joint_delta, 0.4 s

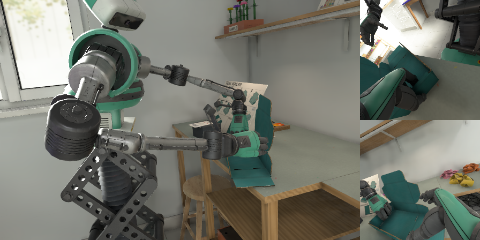R joints -22 66 -1 115 137 -16 -22, 434 -219 137, 16 85 -50, 98 -10 16, 94, tips 15 -8 124, 21 100 126, 4 101 126, -13 102 122, -28 100 105. L joints 77 27 -95 66 111 -65 -84, 501 82 24, 5 12 -99, 39 91 13, 3, tips 17 -38 123, 20 -58 124, 7 -56 122, -13 -55 121, -28 -56 109. Torso joints 287. Base. Camera 180 -1002 422, 7 97 -23, 99 -9 -9

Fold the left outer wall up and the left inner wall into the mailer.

R410462558545514571521502t501496499i500505499m500505500r500505500l500504498 L495484501472499488474497t499469484i500517493m498513493l500500500 B500500500
